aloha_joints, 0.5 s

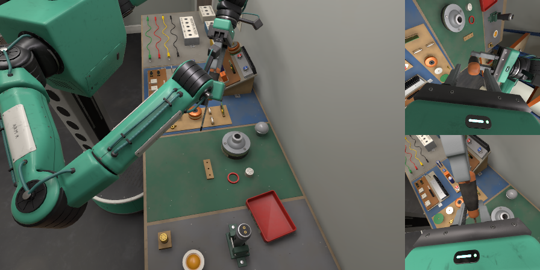R joints 80 42 -68 107 107 -67 -28, 562 -55 1025, 0 70 -72, 100 -1 0, 28. L joints 117 34 -108 102 136 -49 52, 561 0 1082, -2 -66 -75, -1 -75 66, 56. Torso joints 561. Base. Camera 709 -579 1497, -19 59 -78, 95 32 0
[2.043, 0.596, -1.876, 1.779, 2.368, -0.852, 0.911, 0.51, 1.388, 0.738, -1.186, 1.863, 1.866, -1.168, -0.494, 0.26, 0.561, 0.000, 0.000, 0.000]

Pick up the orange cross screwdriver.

[1.999, 0.520, -1.908, 1.769, 2.345, -0.757, 0.928, 0.51, 1.390, 0.739, -1.185, 1.864, 1.867, -1.168, -0.493, 0.00, 0.560, 0.000, 0.000, 0.000]
